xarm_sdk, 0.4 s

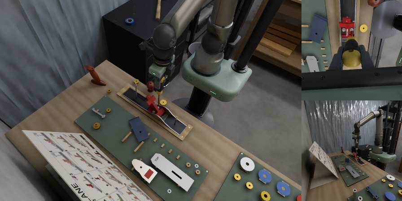R 409 -44 1026, 0 0 -100, -99 -11 0, 31. Base. Camera 846 237 1639, -46 -34 -82, -62 78 3
arm.set_servo_cartesian([408.8, -44.3, 1026.3, 179.8, 0.1, -83.9])
arm.set_gripper_position(239)
base.move(0.0, 0.0, 0.0)

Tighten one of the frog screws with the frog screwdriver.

arm.set_servo_cartesian([409.3, -45.1, 1031.7, 180.3, 0.1, -74.5])
arm.set_gripper_position(167)
base.move(0.0, 0.2, 0.0)
